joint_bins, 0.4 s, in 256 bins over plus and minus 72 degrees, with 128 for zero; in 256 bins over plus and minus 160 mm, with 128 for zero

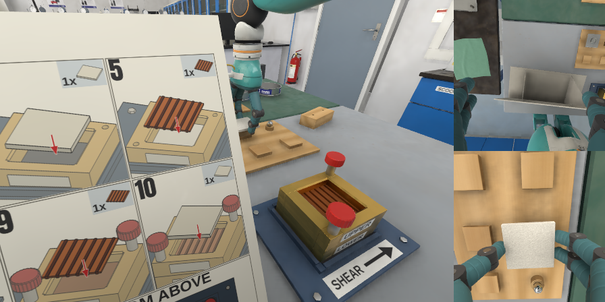R joints 84 49 -84 63 95 -74 29, 579 -266 54, 0 0 -100, 100 3 0, 55, tips 0 -36 145, 12 36 146, -12 36 146. L joints 113 56 -67 70 -74 114 -46, 504 206 425, 0 0 -100, 0 -100 0, 126, tips 0 75 145, 12 -74 147, -12 -74 147. Torso joints 482. Base. Head -25 33. Camera 189 -37 258, 76 -35 -54, -42 -91 0

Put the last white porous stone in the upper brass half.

134 152 130 174 128 124 141 81 128 128 128 128 128 128 128 128 128 128 128 128 128 128 128 128 255 128 128 128 128 128 128 128 128 128 128 128 128 128 128 128
